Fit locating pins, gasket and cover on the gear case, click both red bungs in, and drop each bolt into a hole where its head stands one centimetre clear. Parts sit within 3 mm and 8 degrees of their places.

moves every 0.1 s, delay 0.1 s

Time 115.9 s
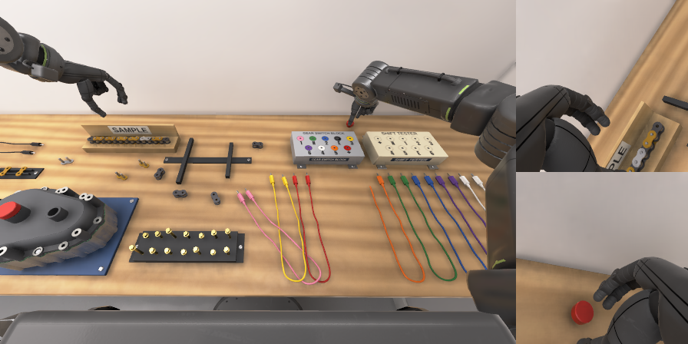C553 R584608388500600500561500579040t513513605i520565606m505566606r492534555l482533550e596547298 L411573353501600500461500408046t513490604i520431605m505432605r492466555l482468550e377544263 E500553

hold
hold
R501503501
R502506504
R504512507
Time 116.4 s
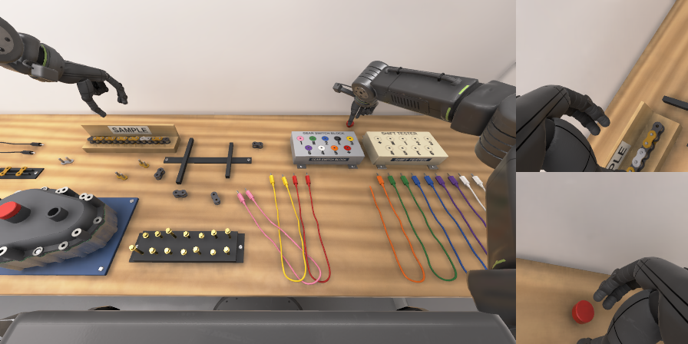C553 R584609388500600500561500579040t513513605i520565606m505566606r492534555l482533550e595548299 L411573353501600500461500408046t513490604i520431605m505432605r492466555l482468550e377544263 E500553

R505516509
R505517507
R503513505t500503500i500497500m500497500
R502508501t500505500i500495500m500494500
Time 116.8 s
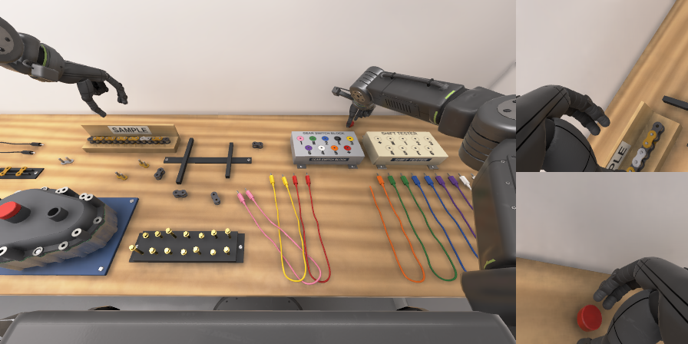C553 R585615391500600500561500579040t513513605i520565606m505565606r492534555l482533550e592552301 L411573353501600500461500408046t513490604i520431605m505432605r492466555l482468550e377544263 E500553

Rt500505500i500495500
Rt500505500i500494500m500494500
Rt500505500i500494500m500494500
Rt500505500i500494500m500494500
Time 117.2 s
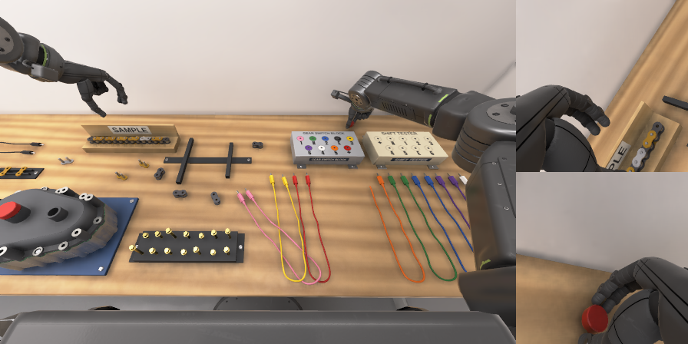C553 R585616391500600500561500579027t513519605i520558606m505558606r492534555l482533550e592553301 L411573353501600500461500408046t513490604i520431605m505432605r492466555l482468550e377544263 E500553

Rt500506500i500494500m500494500
Rt500501500i500494500m500494500
Rt500505499i500498499m500498499
Rt501511497i500497498m500497498r500500498l501500499
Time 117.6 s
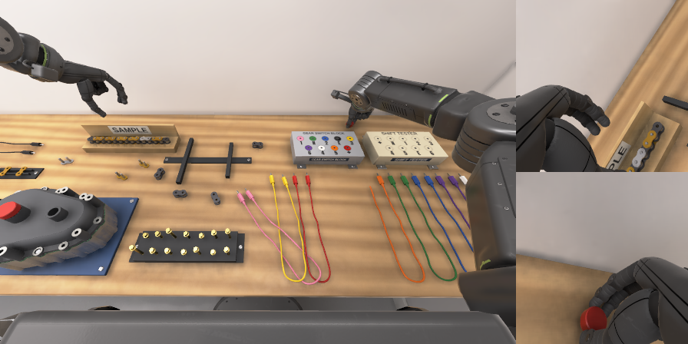C553 R585616391500600500561500579021t513520605i520553606m505553606r492534555l482533550e592553301 L411573353501600500461500408046t513490604i520431605m505432605r492466555l482468550e377544263 E500553

R500499499t501516495i499496498m500496497l501500498
R500495499t501514496r500500498
R500490499i499492498m500493497r500500498l500500498
R499480497500498500500r500500498l500500498
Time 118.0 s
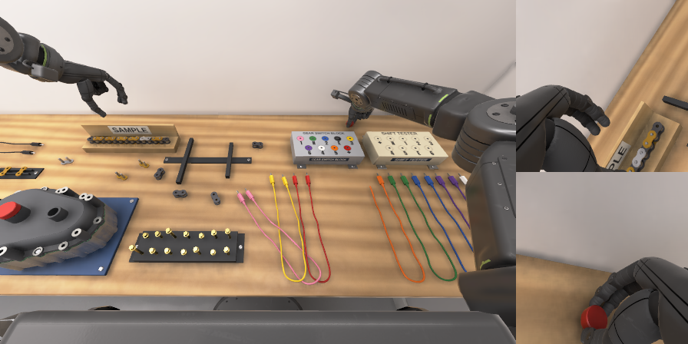C553 R585615391500600500561500579019t513523604i520555605m505554605r492534553l482533548e592552301 L411573353501600500461500408046t513490604i520431605m505432605r492466555l482468550e377544263 E500553

R496472494500495500500r500500498
R491464489500491500500
R485461484500488500500r500500498l500501498e515478488
R477460476500486500500e517475485
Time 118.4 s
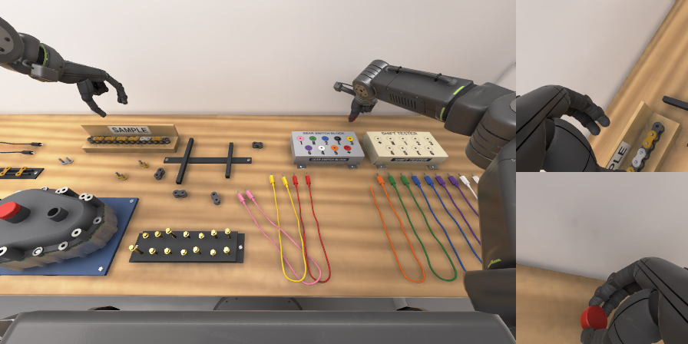C553 R583605389500600500556500583019t513523604i520554605m505554605r492534551l482533546e596546298 L411573353501600500461500408046t513490604i520431605m505432605r492466555l482468550e377544263 E500553

R470462469500485500500
R463465461499485500500r500501498l500501498
R458469456499485500500
R454473453499485500500
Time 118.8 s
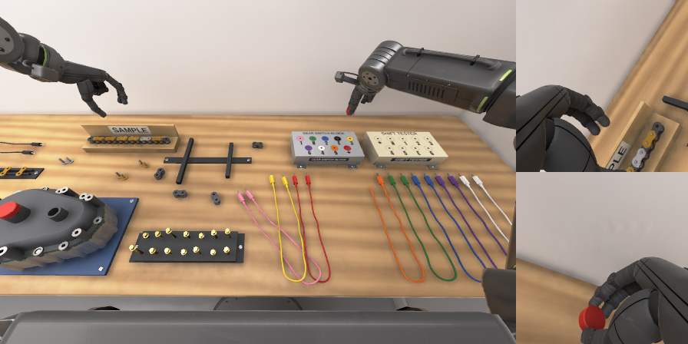C553 R572592378501600501540499592018t513523604i521554605m505553605r492534549l482535544e603538291 L411573353501600500461500408046t513490604i520431605m505432605r492466555l482468550e377545263 E500553

R452477451499485501500e509486487
R451481450499485501500t502513497m500495498r500501499e506485489
R451484450499484501500e502487493
R452487451499484500500e498481494
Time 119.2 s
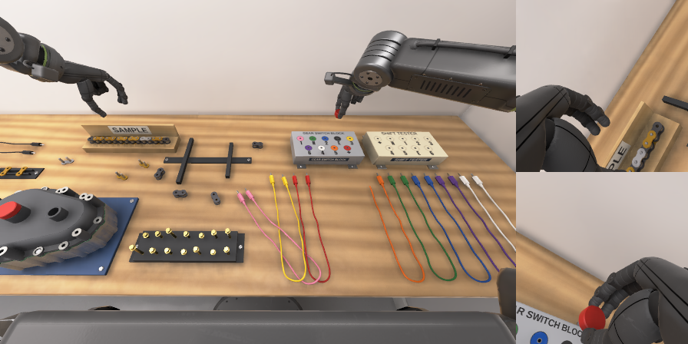C553 R555585362500600501523499597018t513523604i521554605m505553605r492535548l482535543e606533286 L411573354501600500461500408046t513490604i520431605m505432605r492466555l482468550e377544263 E500553

R454489453499483500500e495480496
R459492458499482500500
R465494464499482501500
R475496473499484501500
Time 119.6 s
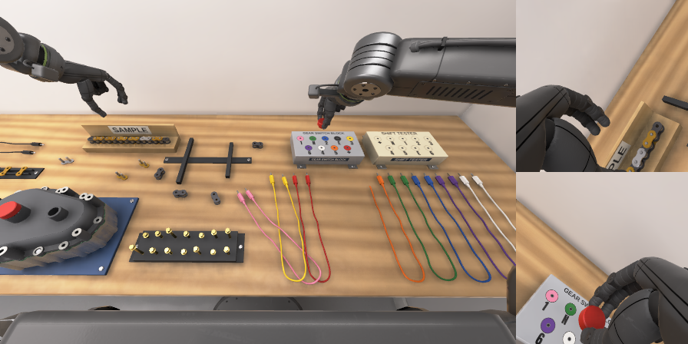C553 R540581346501600501502499600018t513523605i521554605m505553605r492536547l482535543e605528285 L411573354501600500461500408046t513490604i520431605m505432605r492466555l482468550e377544264 E500553

R484497482499487501500
hold
R497499496
hold
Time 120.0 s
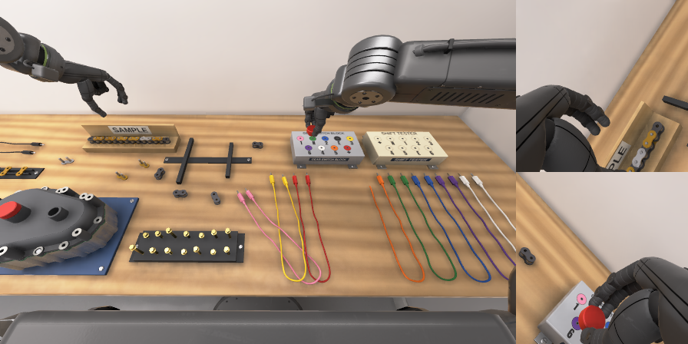C553 R534580341500600500488500599018t513523605i521554605m505553605r492536547l482535543e606528285 L411573354501600500461500408046t513490604i520431605m505432605r492466555l482468550e377544264 E500553

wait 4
R501500499
hold
hold
R501500499 B499502500
B498506500
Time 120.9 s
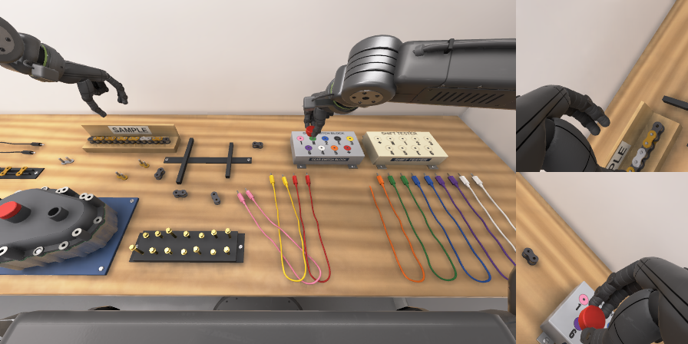C553 R534580341500600500488500599018t513523605i521554605m505553605r492536547l482535543e605528285 L411573354501600500461500408046t513490604i520431605m505432605r492466555l482468550e377544263 E500553

B495513500
Rt503513497i498491498m500495499 B493520500
B490527500
B488534500
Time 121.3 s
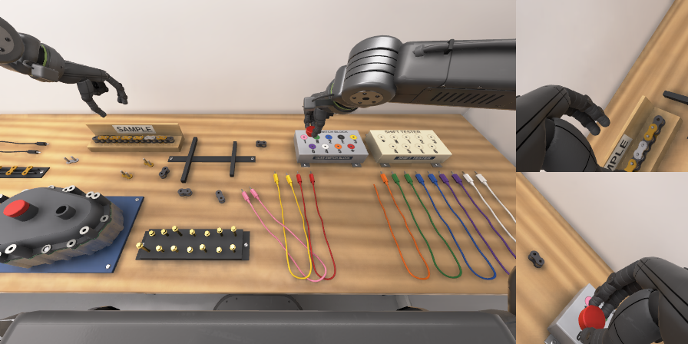C553 R533580341500600500488500599018t514523605i520554606m505553605r492536547l482535543e603528284 L410572353500600500461500408046t513490604i520431605m505432605r492466555l482468550e374544262 E500553

B485540500
B484545500
B482549500
B480553500
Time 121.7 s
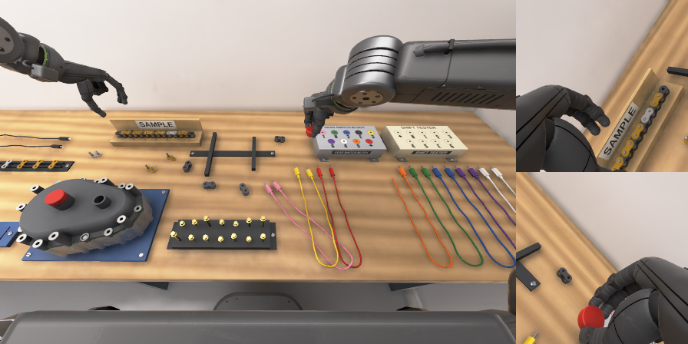C553 R534580341500600500488500599018t514523605i520554606m505552606r492536547l482535543e602528284 L410573353500600500461500408046t513490604i520431605m505432605r492466555l482468550e374544262 E500553

Rt500513496i498491497m500496498 B479557500
B478561500
B477563500
B476565501
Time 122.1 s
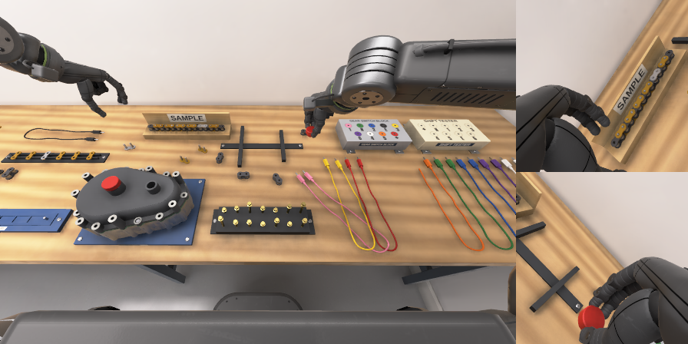C553 R534580341500600500488500599018t514523605i520554606m505553605r492536547l482535543e602528283 L410573353500600500461500408046t513490604i520431605m505432605r492466555l482468550e373544262 E500553

B476565501
B476565500
B477565500
B477564500
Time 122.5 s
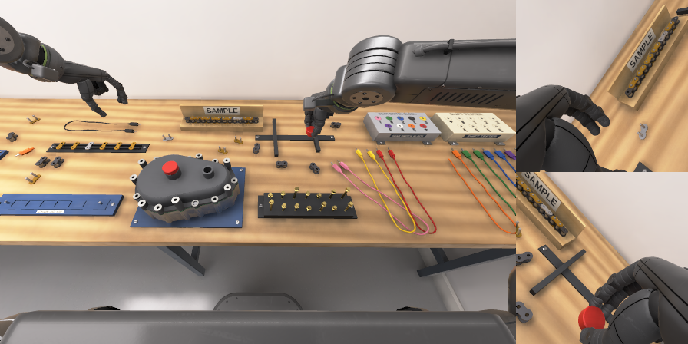C553 R534580341500600500488500599018t513523605i520554606m505553605r492536547l482535543e602528284 L411573354501600500461500408046t513490604i520431605m505432605r492466555l482468550e373544262 E500553

B478561500
B479558500
B480555500
B481551500
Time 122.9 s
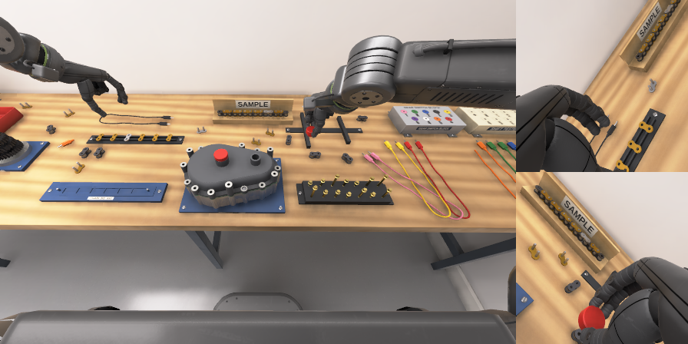C553 R534580341500600500488500599018t513523605i520554606m505553605r492536547l482535543e603528284 L411573354501600500461500408046t513490604i520431605m505432605r492466555l482468550e374544263 E500553

B483546500
B485540500
B487535500
R503500499 B490529500
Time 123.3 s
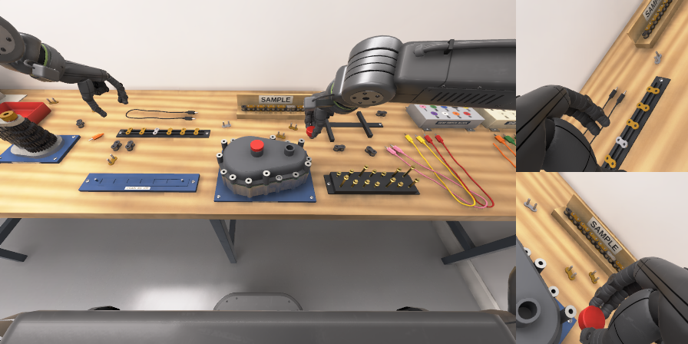C553 R534580341500600500488500599018t513523605i520554606m505553605r492536547l482535543e605528284 L411573354501600500461500408046t513490604i520431605m505432605r492466555l482468550e376544263 E500553

B492522500
B494515500
B497508500
hold
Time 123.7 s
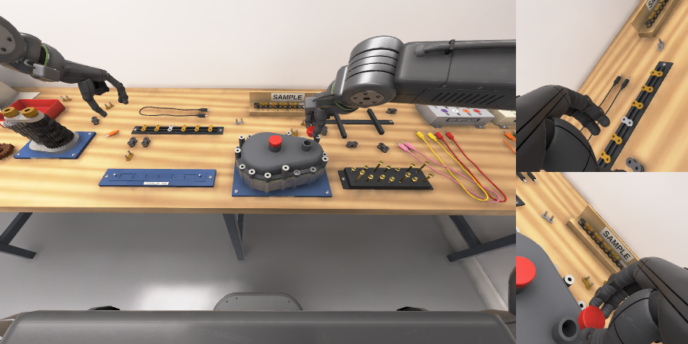C553 R534580341500600500488500599018t513523605i520554606m505553605r492536547l482535543e607528285 L411573354501600500461500408046t513490604i520431605m505432605r492466555l482468550e378544264 E500553

hold
hold
hold
hold
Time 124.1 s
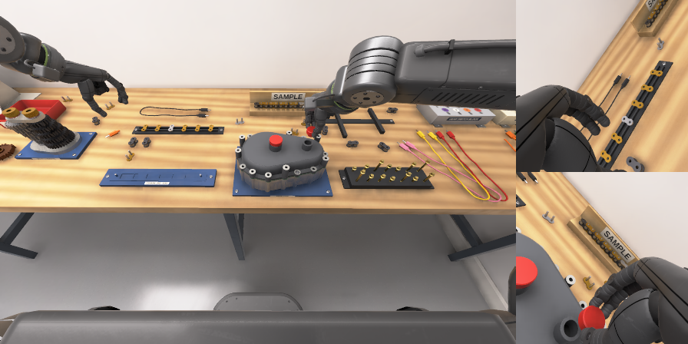C553 R534580341500600500488500599018t513523605i520554606m505553605r492536547l482535543e605528284 L411573354500600500461500408046t513490604i520431605m505432605r492466555l482468550e376544263 E500553

R499502498
R499506498
R499508497
R499508497
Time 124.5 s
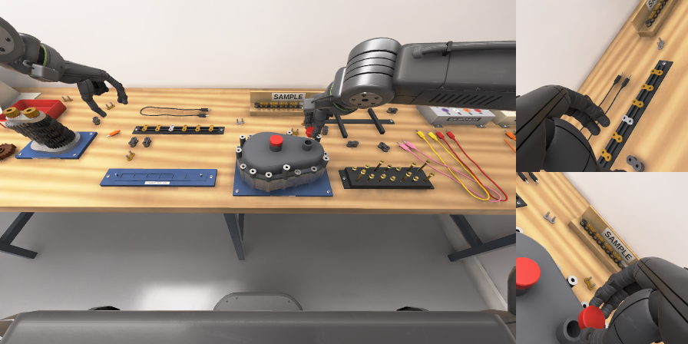C553 R533581340500600500488500599018t513523605i520554606m505553605r492536547l482535543e605529285 L411573354501600500461500408046t513490604i520431605m505432605r492466555l482468550e377544264 E500553

hold
hold
hold
L501499499
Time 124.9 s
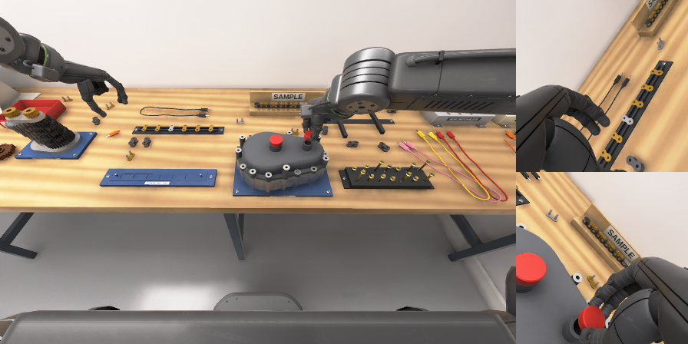C553 R533583340500600500488500599018t513523605i520554606m505553605r492536547l482535543e605529285 L411573354501600500461500408046t513490604i520431605m505432605r492466555l482468550e377544264 E500553

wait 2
R501502500
R502504500
R503505501
R503505500
R502506500
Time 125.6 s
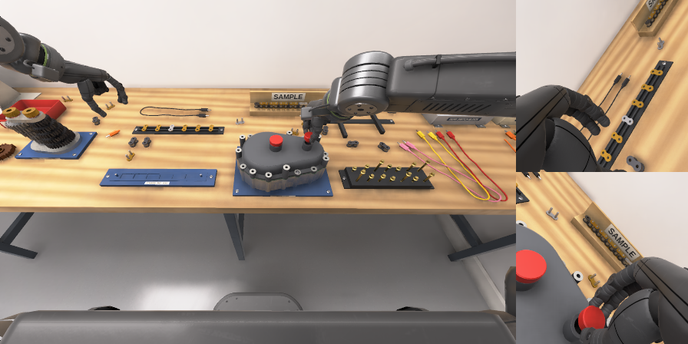C553 R534585340500600500488500599018t513523605i520554606m505553605r492536547l482535543e606530286 L411573354501600500461500408046t513490604i520431605m505432605r492466555l482468550e377544264 E500553

R501506499t500513497
hold
R501502499
hold
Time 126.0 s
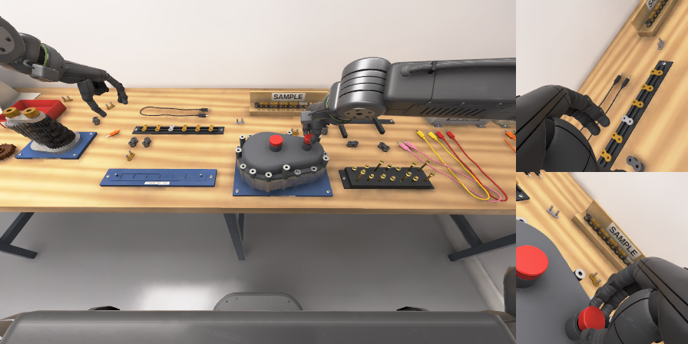C553 R534586341500600500488500599018t513522605i520554606m505553605r492536547l482535543e606531286 L411573354501600500461500408046t513490604i520431605m505432605r492466555l482468550e377544264 E500553

hold
R501501499t501511497i499493498m500497499
Rt500505499i500497499m500499500
Rt500499500i500501500m500501500
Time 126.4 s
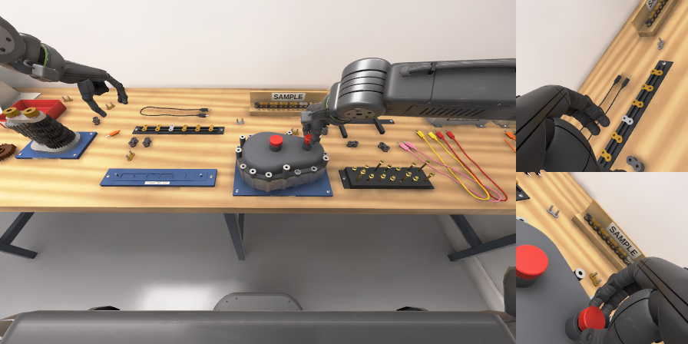C553 R534587341500600500488500599019t513522605i520554606m505553605r492536547l482535543e606531286 L411573354501600500461500408046t513490604i520431605m505432605r492466555l482468550e377544264 E500553

Rt500499500m500501500
Rt500498500i499502500m500502500
Rt500498500i500502500m500503500
Rt500496500i500505500m500505500
Rt500495500i500506500m500507500r500499504l500500502
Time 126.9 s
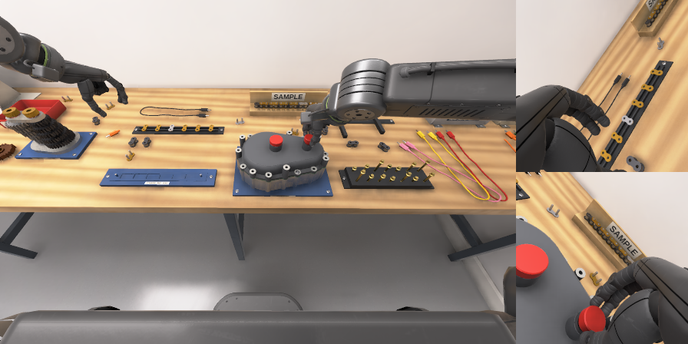C553 R534587340500600500488500599024t512519605i520556606m505556605r492536547l482535543e606531286 L411573354501600500461500408046t513490604i520431605m505432605r492466555l482468550e377544264 E500553

Rt500497500r500499503l500498504
Rt500499500r500499506l500499503
Rt500501500l501499504
Rr500499504l501499503
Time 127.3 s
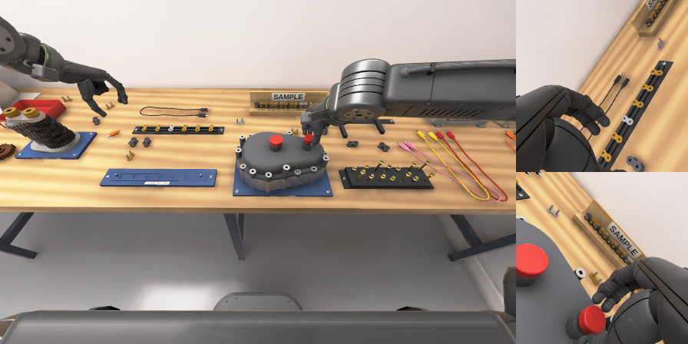C553 R534587340500600500488500599033t512516605i520562606m505562605r492534552l482534546e606531286 L411573354501600500461500408046t513490604i520431605m505432605r492466555l482468550e377544264 E500553

Rr500500502
R501497499l500500501
R500495499l500500501
R500491499
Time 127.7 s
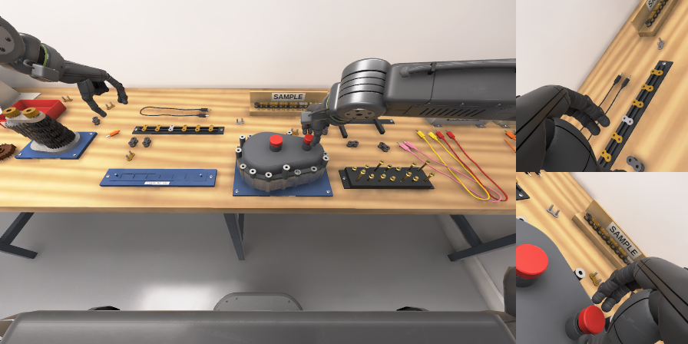C553 R534586341500600500488500599033t512517605i520562606m505562605r492534555l482533549e606531286 L411573354501600500461500408046t513490604i520431605m505432605r492466555l482468550e377544264 E500553

R500488499
R501488499
R501490499
R501493499
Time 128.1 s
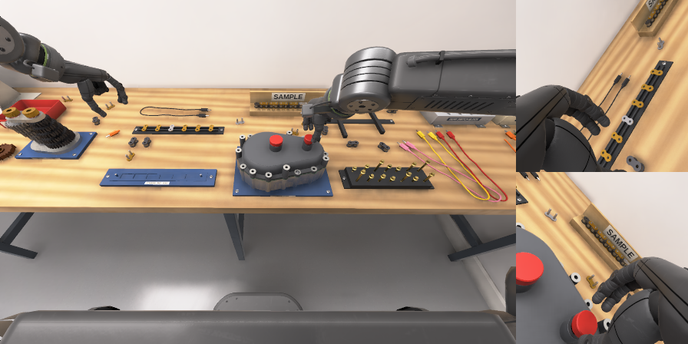C553 R534582341500600500488500599033t512517605i520562606m505562605r492534555l482533550e606530285 L411573354501600500461500408046t513490604i520431605m505432605r492466555l482468550e377544264 E500553

hold
hold
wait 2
Rt508504500i501507500m500502500r500500501
Rt531519495i502523498m500513503r500499510l500500502
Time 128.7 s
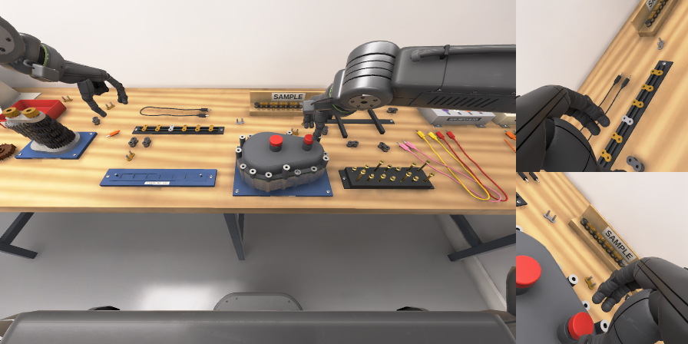C553 R534582341500600500488500599033t514517605i520563606m505562605r492534555l482533550e606529285 L411573354501600500461500408046t513490604i520431605m505432605r492466555l482468550e377544264 E500553

Rt543536483i502543488m500542498r498513535l498502519
Rt535549469i502547479m499557486r494553543l491527537
Rt506553462i501530482m498544483r494582519l486560527
Rt490538472i500513490m498527481r496573491l485567500
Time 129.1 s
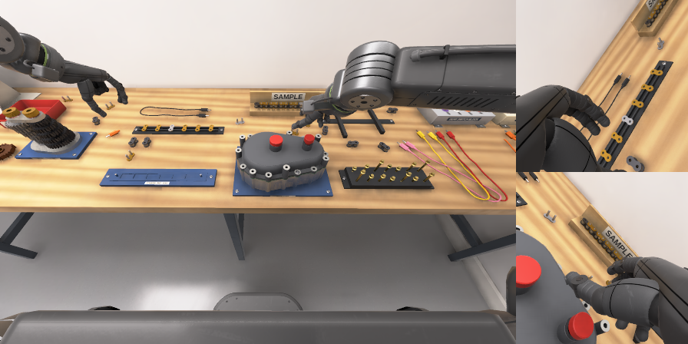C553 R534582341500600500488500599036t560567577i522613589m505618597r487582602l477559588e606529285 L411573354501600500461500408046t513490604i520431605m505432605r492466555l482468550e377544264 E500553

Rt488520485i500506494m499511489l490544484
Rt494507494i500505495m500505495
Rt497502499r500504496
R500503500503500501500t498501500m500500499
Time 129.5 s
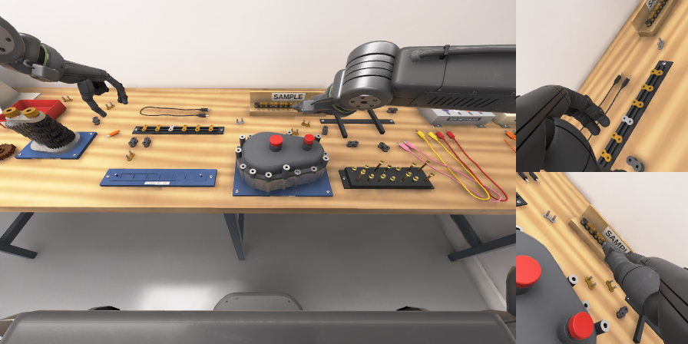C553 R534582341500600500488500599024t548587561i522620582m504628587r486621583l467603572e606529285 L411573354501600500461500408046t513490604i520431605m505432605r492466555l482468550e377544264 E500553

R498507501507498501500m500500499
R495514503514496502500m500501498
R492521504520494504500e505518502
R491527505525493505500
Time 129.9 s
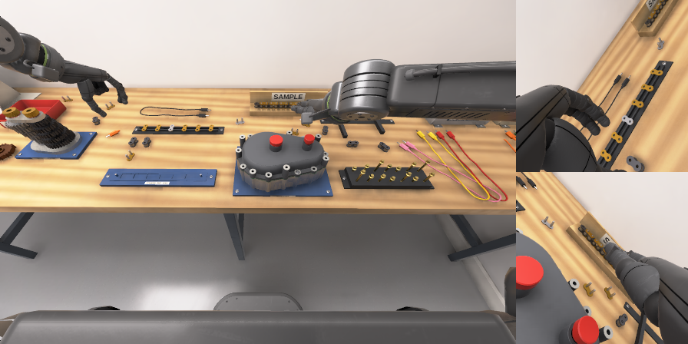C553 R532586342498599514484485598025t547587562i522620582m504628586r485622582l467603572e607533286 L411573354501600500461500408046t513490604i520431605m505432605r492466555l482468550e377544264 E500553

R490530505526492506500
R490529504523492505500
R492528503519494504500
R495522501512496503500
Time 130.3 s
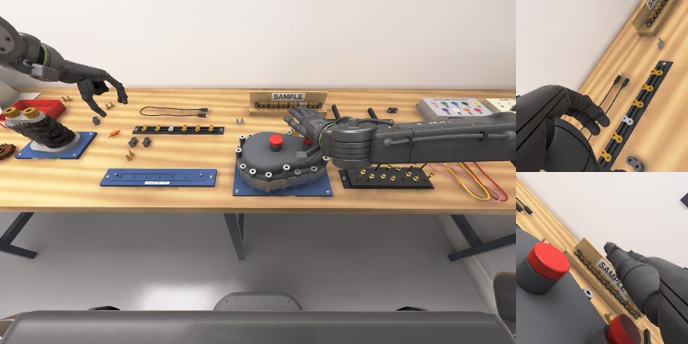C553 R528596345490591541478458588025t547587562i522620582m504629585r486622582l467603572e609545287 L411573354501600500461500408046t513490604i520431605m505432605r492466555l482468550e377544264 E500553

R498515500507498502500
R500508499
hold
hold
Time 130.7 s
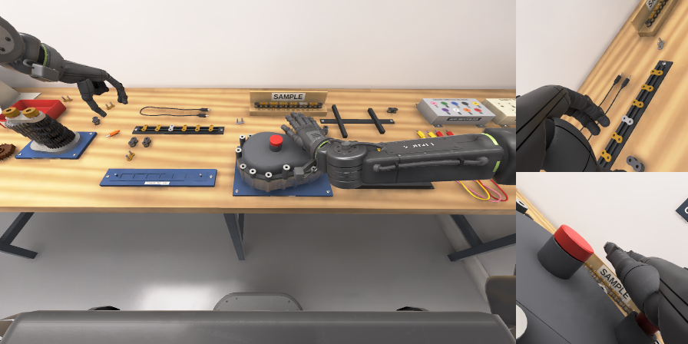C553 R527600346487588546477453585025t547587562i522620582m504629585r486622582l467603572e609550288 L411573354501600500461500408046t513490604i520431605m505432605r492466555l482468550e377544264 E500553

hold
R501501499
R501503499
R501506499
R501507499
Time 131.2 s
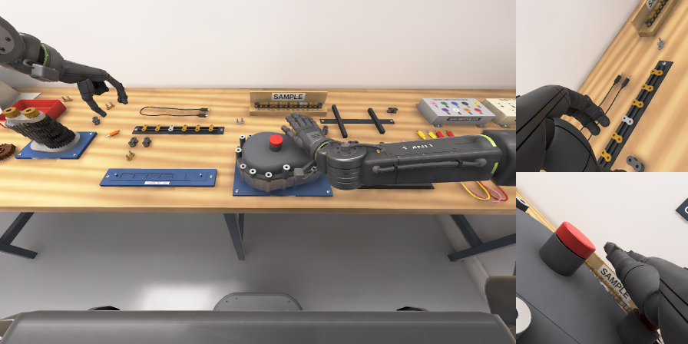C553 R527601346487588546477453585025t547587562i522620582m504629585r486622582l467603572e609551288 L411573354501600500461500408046t513490604i520431605m505432605r492466555l482468550e377544264 E500553

R500508499
R501508499
R501510499
R501511499
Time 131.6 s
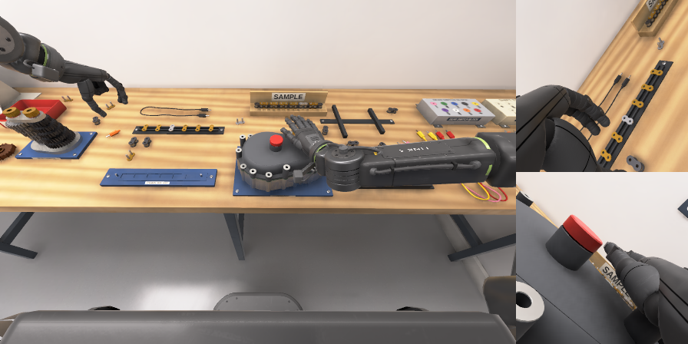C553 R528603346488588546476453585025t547587562i522620582m504629585r486622582l467603572e609552288 L411573354501600500461500408046t513490604i520431605m505432605r492466555l482468550e377545264 E500553

R501512499
R501511499
R501511500
R501513500
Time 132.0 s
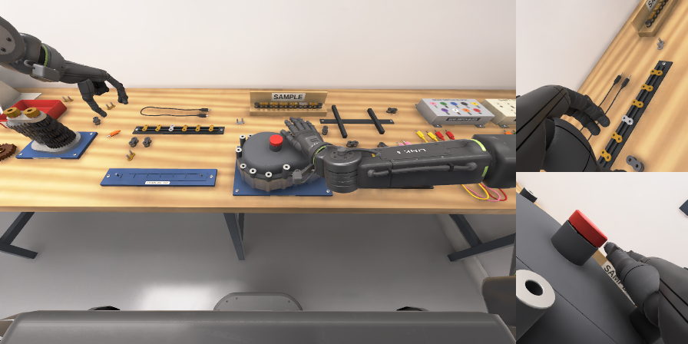C552 R527604346488588546476453585025t547587562i522620582m504629585r486622582l467603572e609553289 L411573354501600500461500408046t513490604i520431605m505432605r492466555l482468550e377545265 E500553

R501514500
hold
hold
R501503500
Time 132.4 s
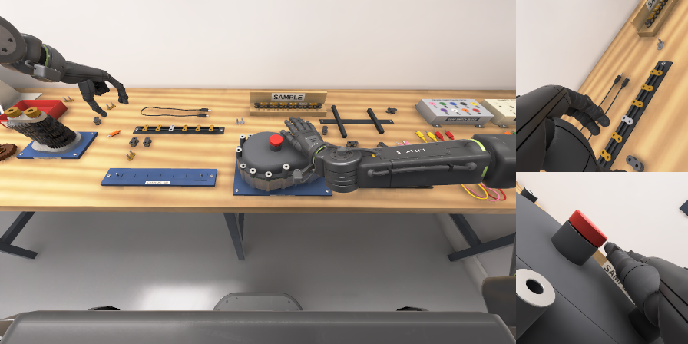C552 R527604346488588545476453585025t547587562i522620582m504629585r486622582l467603572e609553289 L411573354501600500461500408046t513490604i520431605m505432605r492466555l482468550e377545265 E500553

R499493499500500500500
R491486499
R481482499e484490514
R466485499502500501500e471492525
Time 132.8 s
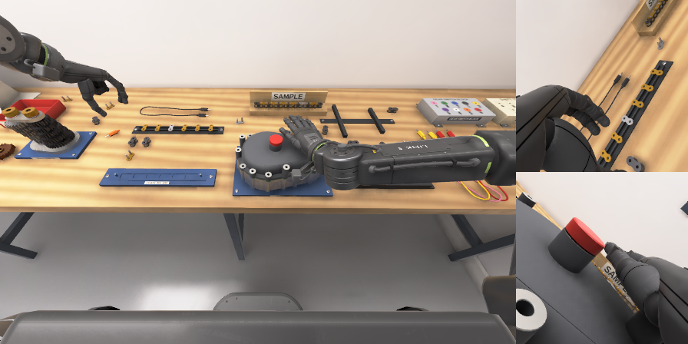C553 R524601345488589545476454585025t547587562i522620582m504629585r485622582l467603572e606550290 L411573354501600500461500408046t513490604i520431605m505432605r492466555l482468550e377544263 E500553

R455492499e461496532
R454501500e460503531
R462506500500500501500e465507524
R477508500e475507515
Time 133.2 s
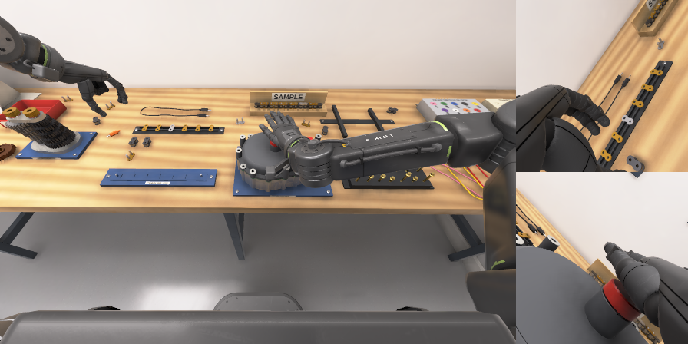C553 R510600346488588545476453585025t547587562i522620582m504629585r486622582l467603572e594550300 L411573354501600500461500408046t513490604i520431605m505432605r492466555l482468550e377544264 E500553

R489507499
R497504499
hold
R501501499
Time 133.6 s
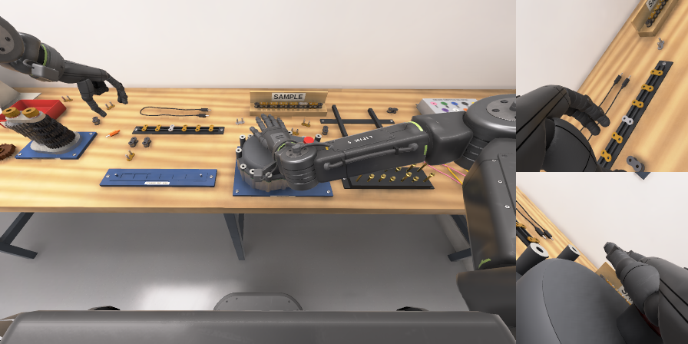C553 R506602346487588546477453585025t547587562i522620582m504629585r486622582l467603572e590552302 L411573354501600500461500408046t513490604i520431605m505432605r492466555l482468550e377544264 E500553

hold
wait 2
R501502499
R501505499
R501508499
